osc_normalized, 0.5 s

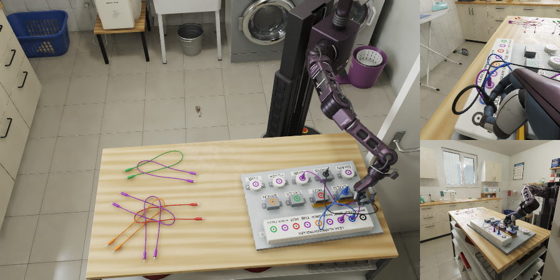R 601 -508 119, 55 -31 -77, -63 -76 -14, 1, tips 14 29 90, 15 48 92, 5 38 53, -9 36 47, -18 35 43. Base. Camera 726 -1378 1427, -46 40 -79, 68 73 -3

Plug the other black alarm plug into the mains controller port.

[-0.003, 0.002, -0.086, 0.000, 0.000, 0.000, 1.00, 0.000, 0.000, 0.000, 0.000, 0.000, 0.000, 0.000, 0.000, 0.000, 0.000, 0.000, 0.000, 0.000, 0.000, 0.000, 0.000, 0.000, 0.000]
